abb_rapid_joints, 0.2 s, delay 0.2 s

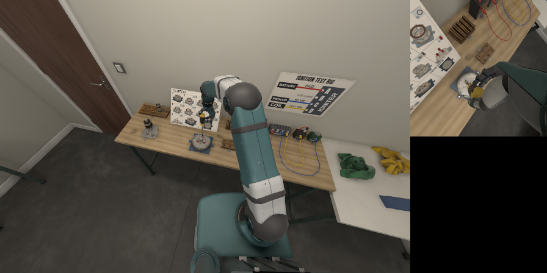R joints -17 45 80 55 123, 642 199 275, 17 58 -79, -21 -77 -61, 34, tips 13 23 123, 26 68 125, 7 75 125. Torso joints 833. Base. Head 1 54. Camera 14 173 925, 59 1 -81, 2 -100 0
MoveAbsJ [-17.1,45.0,79.5,54.5,122.7], vmax, fine, tool0;
g_MoveTo 33.7;
Set_thumb [13.4,23.1,123.5];
Set_index [25.9,68.4,125.0];
Set_middle [6.6,75.1,124.7];
Set_torso [832.7];
Set_base [0.0,0.0,0.0];
Set_head [1.0,54.0];

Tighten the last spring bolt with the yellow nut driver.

MoveAbsJ [-18.3,44.9,79.8,55.6,138.6], vmax, fine, tool0;
g_MoveTo 18.7;
Set_thumb [31.4,54.3,112.3];
Set_index [21.3,51.6,119.9];
Set_middle [4.7,52.0,116.8];
Set_base [-0.1,0.0,0.0];
Set_head [0.8,53.9];
